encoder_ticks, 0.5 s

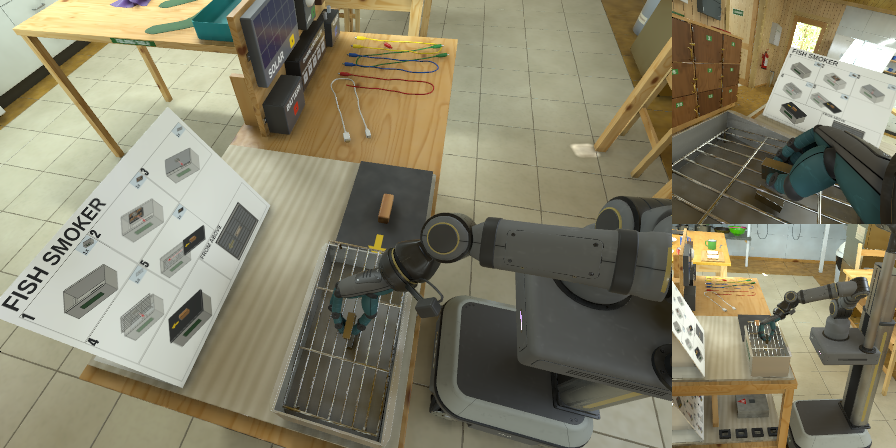R joints -97 45 -88 116 96 41 -28, 489 255 118, 6 48 -87, 100 -4 5, 7, tips 15 29 104, 20 48 105, 5 48 106. Torso joints 446. Base. Camera 428 431 655, 20 -55 -81, -96 -26 -6
948,2563,1046,3364,3140,2514,1728,7,15,29,104,20,48,105,5,48,106,446,0,0,2048

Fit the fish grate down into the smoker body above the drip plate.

983,2548,1094,3394,3238,2514,1640,0,15,32,103,20,46,105,5,45,104,445,0,0,2048
